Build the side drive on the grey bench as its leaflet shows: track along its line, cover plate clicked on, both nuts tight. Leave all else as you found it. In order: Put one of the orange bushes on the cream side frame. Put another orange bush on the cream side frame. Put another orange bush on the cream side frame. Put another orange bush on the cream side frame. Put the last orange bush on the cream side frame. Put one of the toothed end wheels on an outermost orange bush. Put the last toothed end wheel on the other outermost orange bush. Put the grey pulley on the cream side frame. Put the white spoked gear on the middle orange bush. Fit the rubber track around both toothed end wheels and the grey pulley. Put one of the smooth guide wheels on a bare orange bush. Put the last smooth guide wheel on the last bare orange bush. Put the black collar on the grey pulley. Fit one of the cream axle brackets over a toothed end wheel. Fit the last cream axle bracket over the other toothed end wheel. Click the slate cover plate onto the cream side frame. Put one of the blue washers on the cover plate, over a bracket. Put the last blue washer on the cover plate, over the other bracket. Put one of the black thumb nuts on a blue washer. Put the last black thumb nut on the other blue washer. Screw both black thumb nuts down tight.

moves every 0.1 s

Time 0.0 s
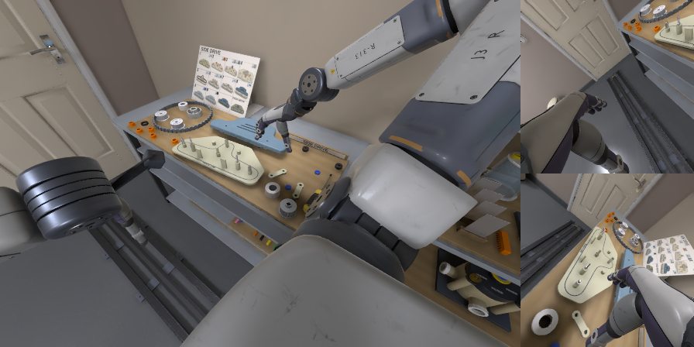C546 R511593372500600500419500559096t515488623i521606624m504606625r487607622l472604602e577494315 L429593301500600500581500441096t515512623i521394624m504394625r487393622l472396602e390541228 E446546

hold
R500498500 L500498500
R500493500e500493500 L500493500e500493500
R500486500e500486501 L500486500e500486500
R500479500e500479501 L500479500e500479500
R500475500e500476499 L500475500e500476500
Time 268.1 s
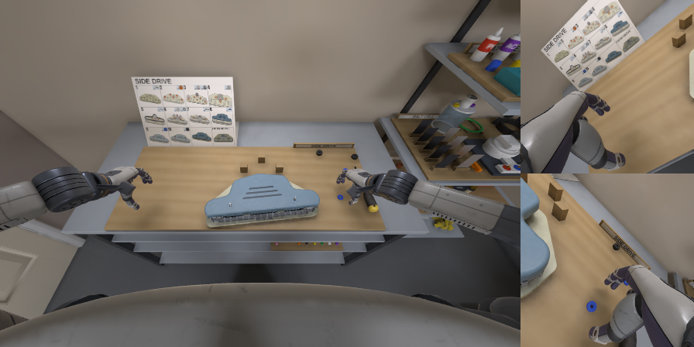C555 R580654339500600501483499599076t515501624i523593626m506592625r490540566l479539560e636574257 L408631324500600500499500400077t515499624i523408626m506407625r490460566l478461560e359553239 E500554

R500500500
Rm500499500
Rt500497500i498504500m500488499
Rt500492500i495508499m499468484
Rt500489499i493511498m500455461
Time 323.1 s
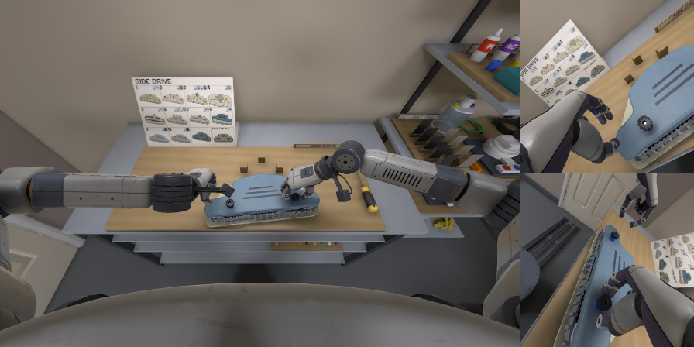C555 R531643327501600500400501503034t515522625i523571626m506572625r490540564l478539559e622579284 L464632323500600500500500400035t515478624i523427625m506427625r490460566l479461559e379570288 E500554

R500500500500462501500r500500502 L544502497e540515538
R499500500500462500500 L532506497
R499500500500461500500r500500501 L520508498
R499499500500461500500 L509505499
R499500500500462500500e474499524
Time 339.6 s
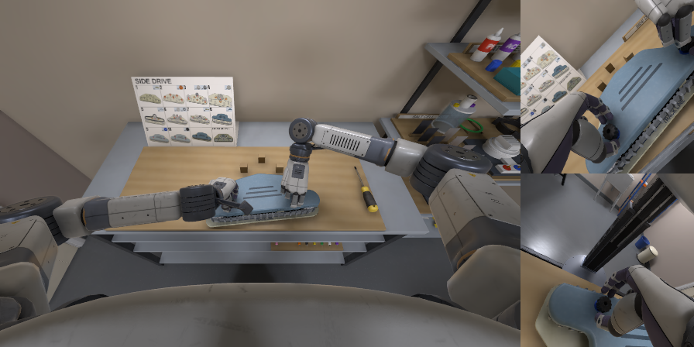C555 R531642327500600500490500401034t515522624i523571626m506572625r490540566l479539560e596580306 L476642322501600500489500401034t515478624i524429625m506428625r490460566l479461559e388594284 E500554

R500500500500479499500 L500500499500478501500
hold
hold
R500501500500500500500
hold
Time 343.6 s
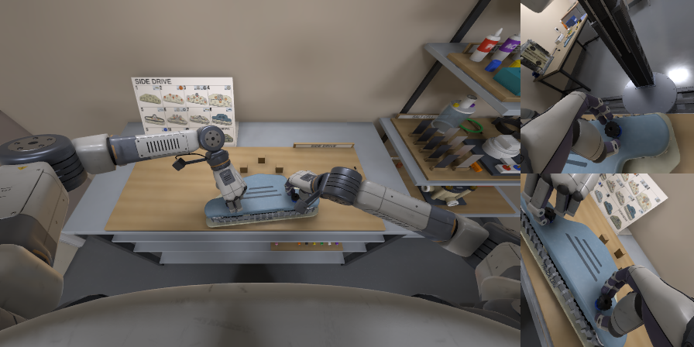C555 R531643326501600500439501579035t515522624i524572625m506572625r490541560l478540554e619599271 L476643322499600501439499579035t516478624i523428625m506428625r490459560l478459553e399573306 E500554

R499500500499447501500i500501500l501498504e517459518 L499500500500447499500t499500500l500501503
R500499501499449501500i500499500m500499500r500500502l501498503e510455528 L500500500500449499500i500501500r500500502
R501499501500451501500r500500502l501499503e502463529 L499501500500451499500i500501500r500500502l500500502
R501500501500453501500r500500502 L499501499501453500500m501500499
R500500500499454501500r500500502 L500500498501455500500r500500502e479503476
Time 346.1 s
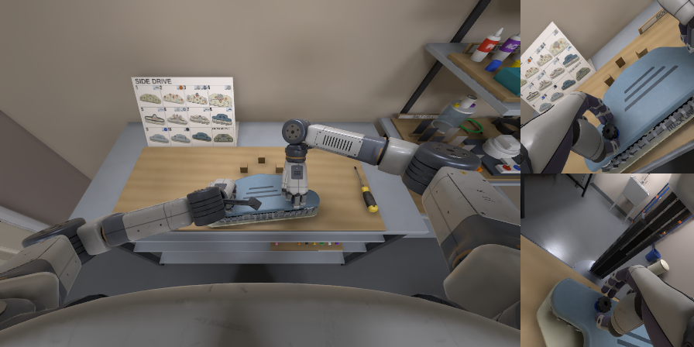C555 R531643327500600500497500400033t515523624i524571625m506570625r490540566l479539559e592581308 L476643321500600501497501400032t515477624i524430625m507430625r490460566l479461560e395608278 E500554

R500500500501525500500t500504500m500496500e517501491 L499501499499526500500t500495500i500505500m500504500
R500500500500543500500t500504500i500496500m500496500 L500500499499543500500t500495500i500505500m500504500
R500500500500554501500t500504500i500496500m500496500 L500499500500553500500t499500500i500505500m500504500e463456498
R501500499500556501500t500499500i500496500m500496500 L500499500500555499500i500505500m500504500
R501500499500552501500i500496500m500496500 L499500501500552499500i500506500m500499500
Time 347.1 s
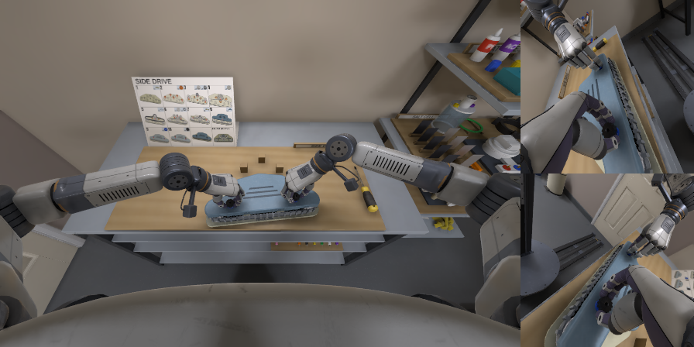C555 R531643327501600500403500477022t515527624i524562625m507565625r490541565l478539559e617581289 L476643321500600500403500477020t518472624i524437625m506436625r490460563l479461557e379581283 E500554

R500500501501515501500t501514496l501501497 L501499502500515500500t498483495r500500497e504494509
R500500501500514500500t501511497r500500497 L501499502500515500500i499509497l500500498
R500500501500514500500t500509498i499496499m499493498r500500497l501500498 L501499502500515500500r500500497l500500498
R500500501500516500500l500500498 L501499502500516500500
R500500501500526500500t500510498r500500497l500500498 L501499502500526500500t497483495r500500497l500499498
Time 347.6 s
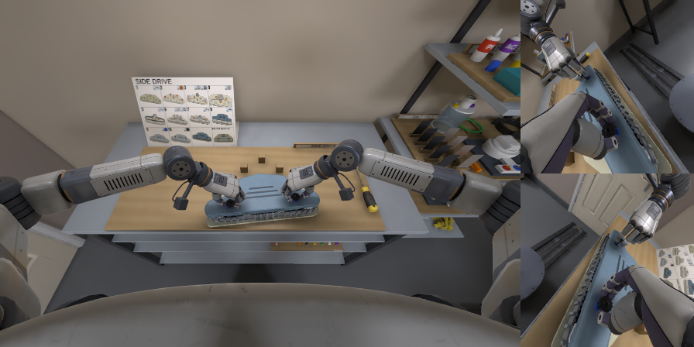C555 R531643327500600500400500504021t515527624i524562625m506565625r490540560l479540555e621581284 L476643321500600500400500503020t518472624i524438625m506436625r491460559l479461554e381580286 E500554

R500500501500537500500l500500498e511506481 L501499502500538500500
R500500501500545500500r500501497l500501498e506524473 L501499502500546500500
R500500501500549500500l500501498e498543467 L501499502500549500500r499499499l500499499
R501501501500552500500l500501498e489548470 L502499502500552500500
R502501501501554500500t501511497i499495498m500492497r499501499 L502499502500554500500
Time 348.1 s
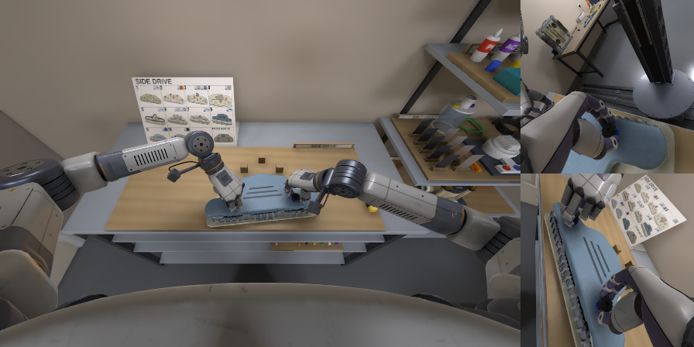C555 R530643327500600500433500574021t514528624i524562625m506565626r490541557l478541552e622594272 L476643321500600501433499574020t517472624i524438625m506435625r490459557l479459552e393581298 E500554

R502500501501556500500t501513496i499494498m500491496r499501499l500501499 L502499502499556500500r500499499l500499499
R502500501500556500500t501514496i499493498m500490496 L503499502499556500500e543490531
R502500500500549500500r500501499 L503499501500549501500
R502500500500529499500t501512497i498494498 L503498501500529501500t497484495r500498499
Ri498493498
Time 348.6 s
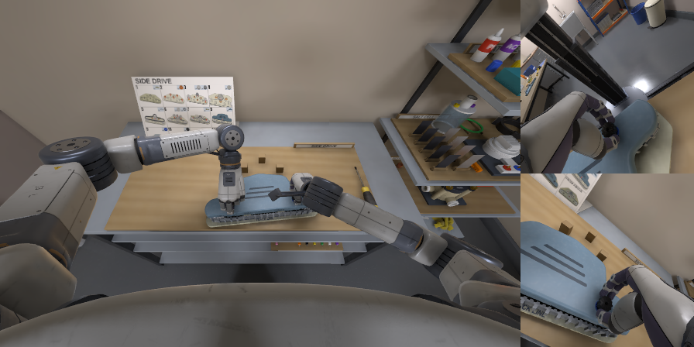C555 R531643327500600500500500600020t516528624i524563625m506565626r490543556l478542551e607612269 L476643321500600500500500600020t517471624i524437625m506435625r490458556l478458551e410578310 E500554

R502500499500501499500t500513496 L503499500
hold
hold
R503500500t500508498i499495499m500494498 L505498500t498491497i499506498m500505498
R504501500499497499500t500501500i500499500m500499500 L506498500500499500500t500498500i500501500m500501500
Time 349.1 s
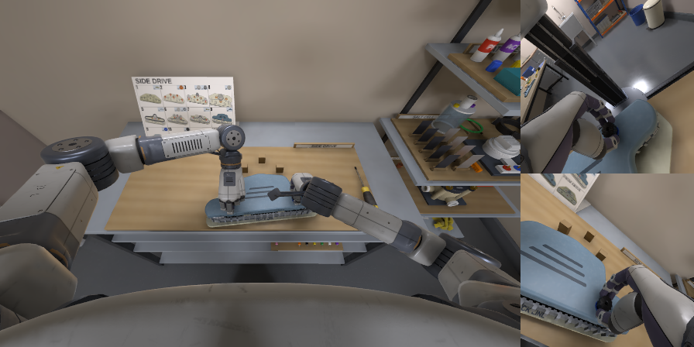C555 R531643327500600501501499600021t516528624i524563626m507565626r490543556l478542551e607612270 L476643321500600500500500600021t518471624i524436625m506435625r490457556l478458551e411578310 E500554

R504501499499493499500t500498500i500502500m500502500 L506498500500494500500t500502500i500498500m500498500
R503501499499486500500t500496500i500504500m500504500 L505498500501486500500t499504500i500497500m500496500
R503501500499470500500t499494500i499507500m500506500r500499501l500499501 L504499499501471500500t498506500i499493500m500494500r500501501l500501501e479501489
R502501500499454500500t499496500i499507499m500505499r500497503l500500503 L503499499500456500500t498505500i499494500m500496500r500501502l500500503e467502481
R501501500500446500500m500502499r500498506l500499503 L500500500500447499500t498503500r500502506l500501504
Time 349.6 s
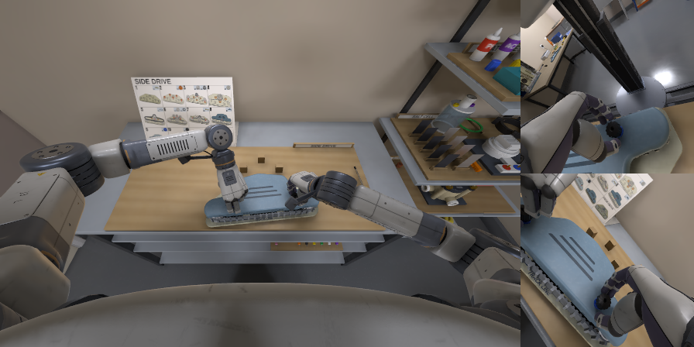C555 R531643327501600499455501589034t516523624i523571625m507572625r490540558l478541553e615604269 L477643321499600500455499589034t517478624i524429626m506429625r490458557l478459553e403579306 E500554

R499500499500445501500i500501500l501498506 L499500500500446499500i500499500r500501504l501503504
R498499500500446501500r500500503e519456519 L498500500500447499500t499500500r500501507l501502505e461499470
R499498501500447502500r500500502l500500503e511451530 L499500499500448499500
R501498502500450502500r500500502l500500502 L500500499500451500500
R502499502499453501500r500500502 L500500499500453499500l500500502
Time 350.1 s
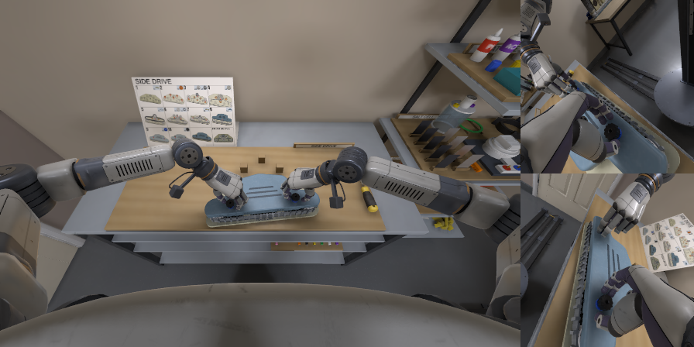C555 R531643327501600500404501529034t515522624i523572625m507572625r490540563l478540558e623584279 L477643321499600500404499529035t515478624i524428626m506429625r490459565l479461558e386578292 E500554

R500499501499453501500r500500502 L500500500500454499500e480503475
R500499501499453501500r500500502l501500501 L501500499500454499500e485519470
R499499500500452501500 L501500499500453500500e494538466
R500500501500450501500 L500500499500450500500e502546466
R500500501500448500500 L500500500500447500500
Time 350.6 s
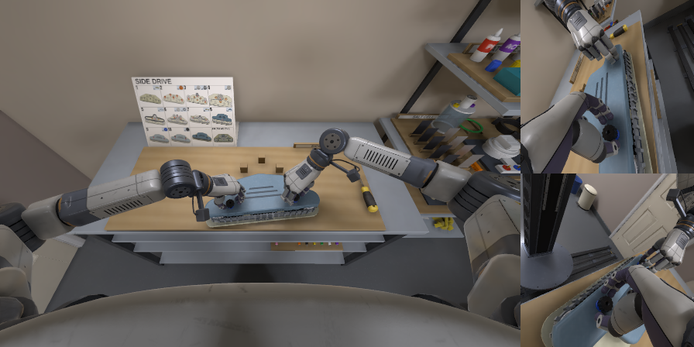C555 R531643327500600500419500442034t515522624i523572625m507572625r490540566l479539560e613584292 L477643321500600499418500443035t515478624i524428626m506429625r490459565l478461560e380590278 E500554

R500500501500447500500e463497533 L500500501501446500500
R500500501500446500500e462491533 L500500501501445500500
R500500501500445500500 L500500501501445501500
R500500501500448499500e464490526 L500500500500448501500
R500500500500466499500 L500500499500465501500
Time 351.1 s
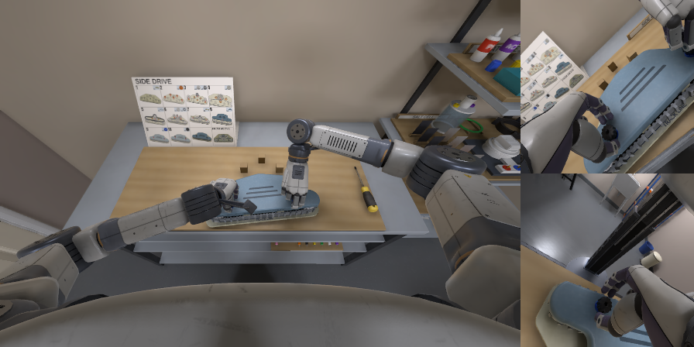C555 R531643327500600500495500400034t515522624i523572625m507572625r490540566l479539560e595581306 L477643321501600500493500400035t515478624i524428626m506429625r490459565l478461560e394609273 E500554

R501500501500486499500 L500500499500485501500
hold
hold
L500501500
hold
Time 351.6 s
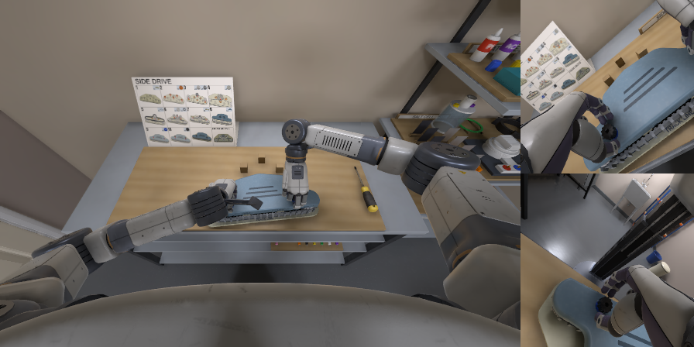C555 R531643327500600499501499400034t515522624i523572625m507572625r490540566l479539560e592581308 L477643321500600500499500400035t515478624i524428626m506429625r490459565l478461560e398613274 E500554

hold
L500501500
hold
hold
hold
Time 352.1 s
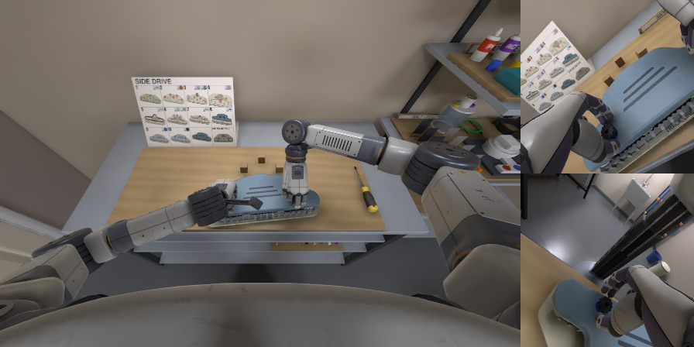C555 R531643327500600500500500400034t515522624i523572625m507572625r490540566l479539560e592581308 L477643321500600500499500400035t515478624i524428626m506429625r490459565l478461560e398613274 E500554

R499500500500503500500t500504500i500495500m500496500 L498500500500503500500t500495500i500506500m500504500
R498500500501509500500 L497500500500508500500
R498500500501526501500i500495500m500496500 L497500500500526500500t500495500i500506500m500504500
R499500500500543501500t499503500i500495500m500496500 L498501500499543500500t500495500i500506500m500505500
R500500499500553500500t500498500i500495500m500496500e538504474 L499500500500554500500t499501500i500506500
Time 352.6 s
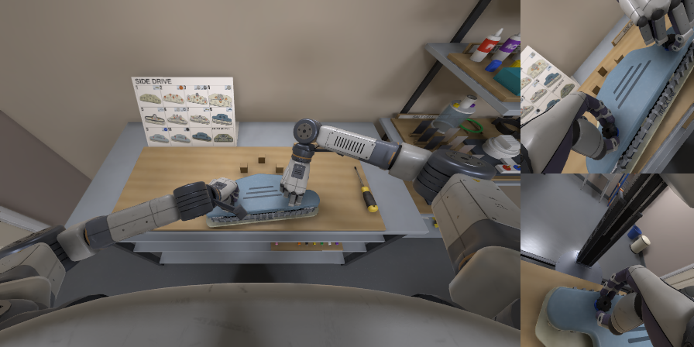C555 R531643327500600500460500408025t514526624i524565626m507566625r490540566l479539560e598582304 L476643321499600499459499409023t516473625i524436626m506434625r490459565l478461560e389605273 E500554

R500500500500553500500i500494500m500496500 L500500500500553499500i500507499m500505500
R500500500500541501500i500500499m500496500 L499499501500540499500t499494499i499503499m500501500
R500500500500528501500m500498500 L499499501500527499500t500486497i499504498m500503498r500500498l500500498
R500500501500519500500t500506499i499496499m500498499l500500499 L499500501500519499500t501480494i498507497m500505497r500500497l501500497
R500500501500517500500t501513498i499492499m499495498r500500497l500500497 L499500501500517499500t500481494m500506497
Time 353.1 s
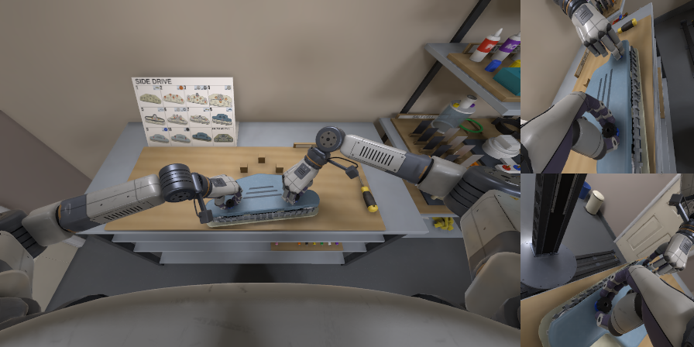C555 R531643327500600500416500445023t515525624i524562625m507564625r490540566l479539559e611583294 L476643321500600500416500445020t517472624i524437626m506436625r490459563l479461558e380592275 E500554

R500500501500516501500t501515497i499491498m499494497 L500499501500517500500t500481494i498510497m500508497r500500497l501499497e497487509
R500500501500516501500m499493497r500500497e511496491 L501499501500517500500t499483495r500500497e498483512
R500500501500521500500t501514496i499491497m500492497r500500497l501501498 L501499502500521500500l500500498e499478517
R500500501500532500500t502515496l501501498 L500499501500532500500t499482495r500500497l500500498e502475522
R501500500501540500500i498490497m500492497r500500497l501501498 L500499501500540500500
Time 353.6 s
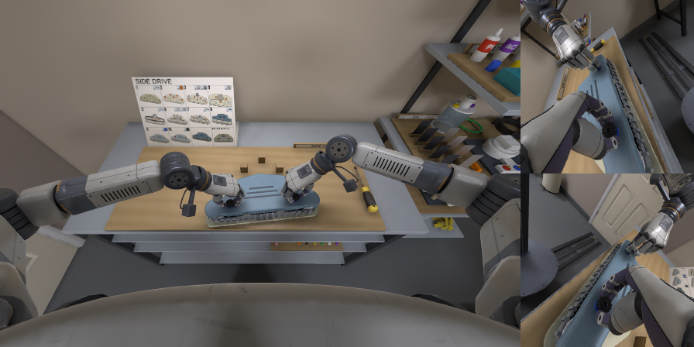C555 R531643327500600500401500484020t515527624i525561625m507563625r490540561l479540555e618582288 L476643321499600500401500484020t517472624i524437626m506436625r490459559l479460554e380583282 E500554

R501500500500534501500t502516496r500500497l500500498 L501499502500535499500r500499497l500499498
R500500500500524500500l500500498 L501499502500525499500
R500500500500517500500r500501497l500500498 L501499502500518500500
R501500500500516500500 L501499502500516500500r499499499l500499498
R501500500500516500500l500501498e504505491 L501499502500516500500
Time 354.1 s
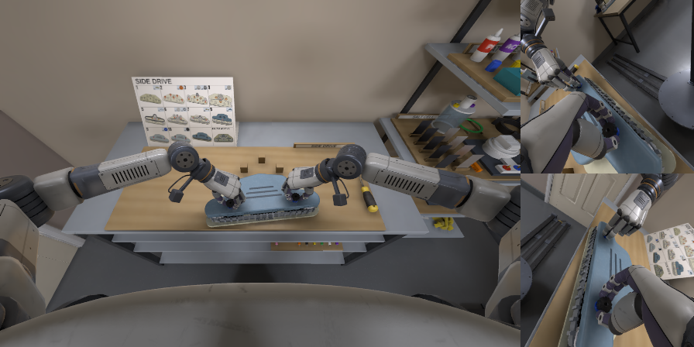C555 R531643327500600500403500523020t514527624i524561625m507564625r490541557l479541552e623581281 L476643321500600500403500523020t517472625i524437626m506436625r490458557l478459552e384582288 E500554

R501500500500515500500 L501499502500516500500
R501500500500515500500t503516496i498490497r499501499e501512489 L501499501500516500500
R501501500500525500500e499525481 L501499502500525500500
R500501500500539500500e493542472 L501500502500539500500e525499525
R501501500500549500500r500502499e486546474 L501500501500549500500
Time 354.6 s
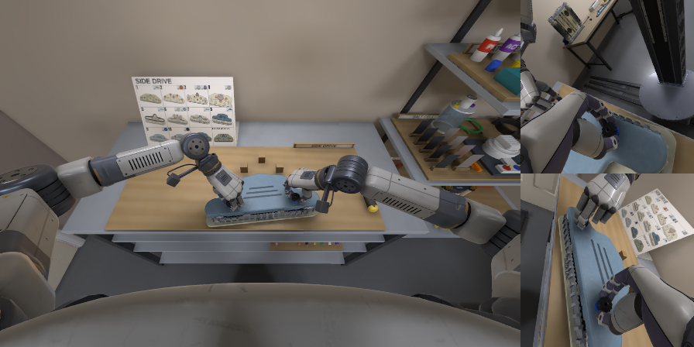C555 R530643327500600500423500563020t514527624i524561626m507564625r490542556l478541551e623591274 L476643321500600500423500564020t517472624i524437626m506436625r490458557l478458551e391583295 E500554

R501501500500554500500 L502499501500554500500
R501501500500557499500 L502499501500556500500
R501501500500557500500 L502499501500556500500e542494528
R501500499500546500500 L502499501500546500500
R501500499500525500500 L502499501500526501500t497482494i499510497r500499499
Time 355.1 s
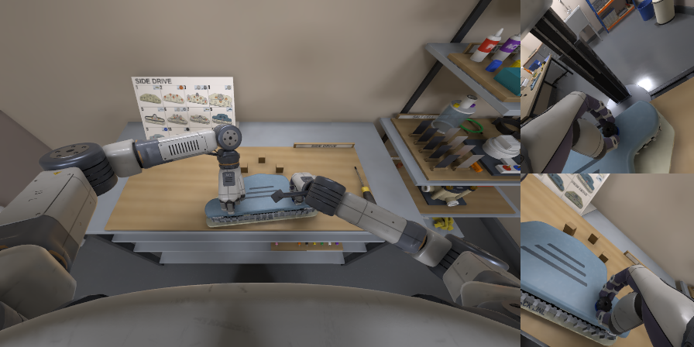C555 R531643327499600501498499600020t515527624i524562626m507564625r490543556l478541551e608611269 L476643321500600500497500600020t517471624i524437626m506436625r490458556l478458551e409581308 E500554

Rt504516496i498489496
hold
hold
R501501498499499499500t502512497i498491497m499494498 L503499500t499487497i498507498m500506498
R501501497498498498500t500504499i499497499m500498499 L504499500501498499500t500496499i499502499m500502499
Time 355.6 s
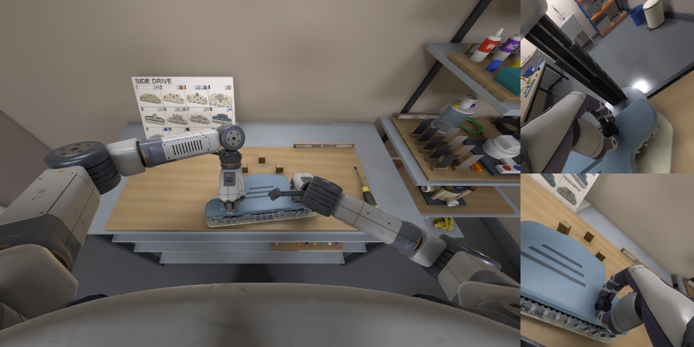C555 R531643327500600501500499600021t516527624i524562626m506564625r490543556l478541551e606613269 L476643321500600500500500600020t517471624i525437626m506435625r490457556l478458551e411580309 E500554

R501501497498493498500t500499500i500501500m500501500 L504499500501494499500t500501500i500499500m500499500
R501501498499486499500t500496500i500502500m500503500 L504499500500487500500t500503500i500497500m500497500
R501502498499470500500t500494500i500504500m500504500 L504499500500471500500t499505500i500496500m500496500
R500502498498454500500t499494500i499509499m500506499r500498504l500500503 L503499500500455500500t498507500i499492499m500494500r500502504l500501504e468504480
R500501498499446500500t499498500i499508499l500499503 L500500499500447500500t498504500i499493499m500497500r500501504l500501503
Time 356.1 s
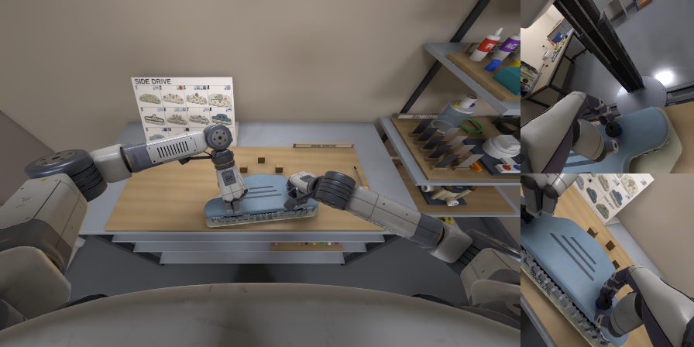C555 R531643326502600499455502589034t516521624i524571626m506570625r490542558l478541552e614605269 L477643322500600500455499589033t516478625i525429625m507429625r490458558l478459553e403582305 E500554

R499499500499445501500m500502500r500498507l501498506 L498500500500446500500i499497500r500502507l501502506
R499499500499447502500i499500500r500500504l500499503e518461516 L499500499500448499500l500500503e462500470
R500499501499449502500i500498500r500500502l500500503e511460525 L500500500500450499500t500499500r500500503l500500503
R501499501499451501500r500500502l500500502e503466528 L500500500500452499500i500501500r500500502l500500502
R501499501499451501500 L500501499500451500500r500500502
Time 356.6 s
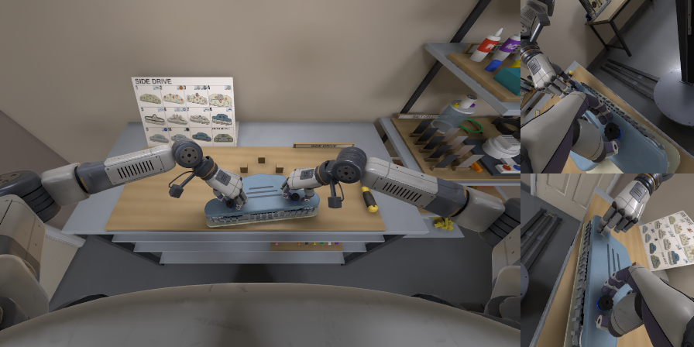C555 R531643326502600499403502523035t515522624i523572625m506571625r490541563l478540558e622587278 L477643322500600500403500522034t515478625i524428626m507429625r490459564l478460558e386582291 E500554

R499499501499449501500r500500502 L500500499500450499500e478504471
R499500500499449502500r500500502l501500501 L501500498500451499500r500500502l501500501e486523466
R499499500499449501500 L501499499500450499500e497542461
R500500500499447501500 L500500500500447500500e506548463
R500500500500445501500l500499501 L500500500500445500500l500501501
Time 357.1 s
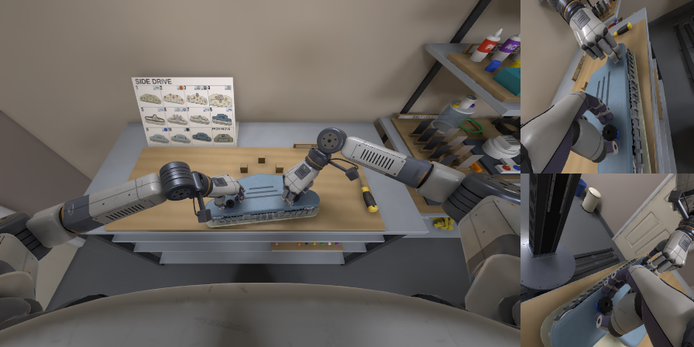C555 R531644326501600499421500439035t515522624i524572625m506571625r490541566l479540559e611586292 L477643321500600499420500440034t515478625i524428626m507429625r490460566l479460559e381594275 E500554

R500500500499445501500 L499500501501444500500
R500500501499445500500 L500500501501444501500
R500500501500445499500e461492529 L500500501500444501500
R500500501500452499500 L500500500500452501500
R500500501500471499500 L500500499500471501500
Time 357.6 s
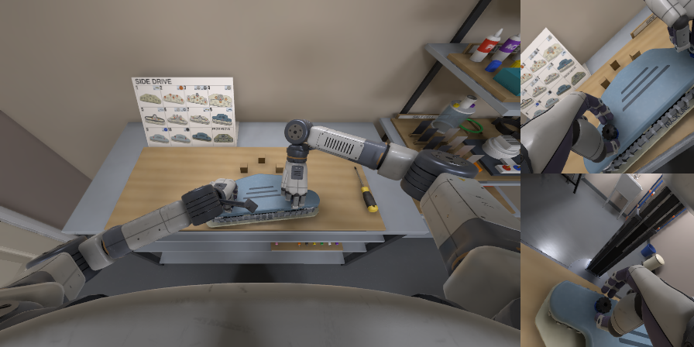C555 R531643326501600499497499400035t515522624i524572625m506571625r490541566l479539560e593584306 L477643321501600500495500400034t515478625i524428626m507429625r490460566l478461560e397614269 E500554

L500501499500489501500
hold
hold
L500500500
R500500500500501500500t500504500i500496500m500495500 L500500500500502501500t500495500i500506500m500505500
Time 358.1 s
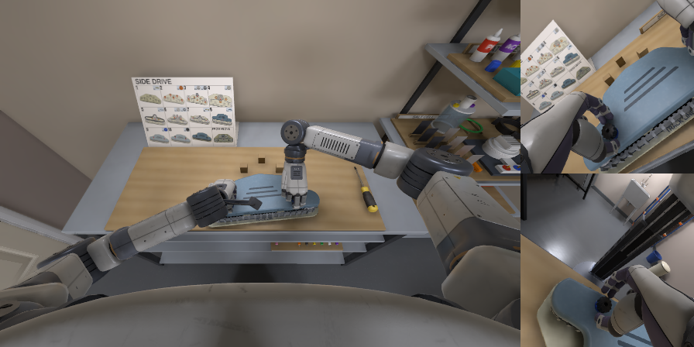C555 R531643327501600499500499400035t515522624i524572625m506571625r490541566l479539560e591584307 L477643321501600500500500400034t515478625i524428626m507429625r490460566l478461560e400616269 E500554

R500500500501504501500 L499501500499504501500
R500500500501513501500t500504500i500496500m500495500 L498501500499513501500t500495500i500506500m500505500
R500500500501531501500t500504500i500496500m500495500 L499501501499531500500t500495500i500506500m500505500
R500500500500547500500t500499500i500496500m500495500e532505479 L499500500500547500500t499500500i500506500m500505500
R500500500500555500500i500496500m500495500 L499500500500555500500i500506500m500500499
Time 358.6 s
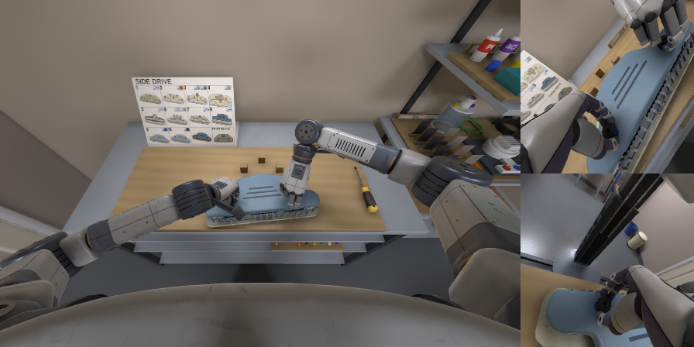C555 R531643327501600500455500411025t514524624i524565625m506564626r490541566l479539560e598585302 L476643321499600500454499411023t516474625i524438626m506435626r490460566l478461560e390608270 E500554

R501500500500557500500i500495500m500499500 L499501500500556499500t499496499i499502499m500502499
R501500501500555501500i500495500 L499500500499555499500t499489497i499504498m500505498r500500498l501500499
R501500501500550501500i500498500e534498469 L499500501499550499500t500482495i499507497m499508497r500500497l501500497e486458524
R500500502501538501500t501506499i500499499m500494498l500500499 L499499502500537499500t500480494i499509497m499509497e493464525
R500500502501525500500t501513497i499496498m499491496r500500497l501500498 L499499502500524499500r500500497l501500497e497474519
